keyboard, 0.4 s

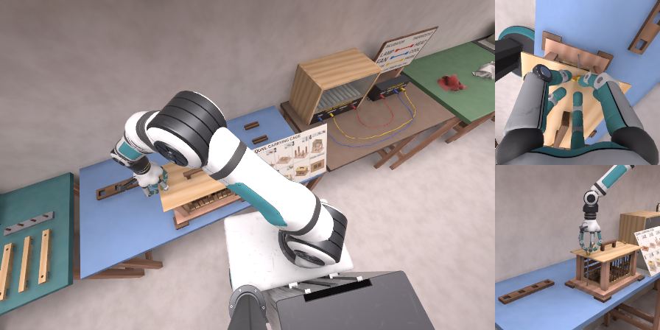R -380 756 335, 0 100 0, 21 0 98, 39, tips 0 -28 146, 15 -5 146, 22 30 146, -9 14 146, -27 -9 146. Base. Camera 1004, 0 87 50, 100 0 0

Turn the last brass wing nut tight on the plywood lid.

> d3 f1 w2 q44
